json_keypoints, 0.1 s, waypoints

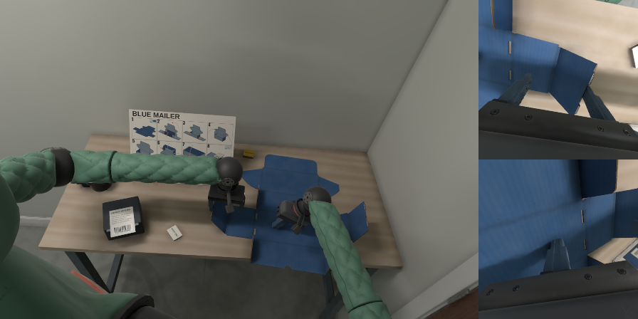R 692 -239 867, -12 48 -87, -21 84 50, 0. L 650 -60 922, 0 0 -100, -24 97 0, 91. Base. Camera 65 -262 1882, 64 19 -75, 35 -93 7
{"right": {"points": [707.2, -296.4, 971.2, 694.3, -247.2, 862.0, 690.1, -230.4, 871.9]}, "left": {"points": [650.0, -60.2, 1042.5, 636.4, -5.8, 922.7, 663.4, -113.5, 922.3]}, "base": [0.0, 0.0, 0.000]}

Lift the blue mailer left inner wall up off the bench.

{"right": {"points": [705.8, -295.1, 968.2, 692.8, -246.3, 858.9, 688.6, -229.4, 868.8]}, "left": {"points": [651.9, -67.9, 1047.8, 639.0, -14.9, 927.5, 665.8, -122.1, 928.1]}, "base": [0.0, -0.1, -0.001]}
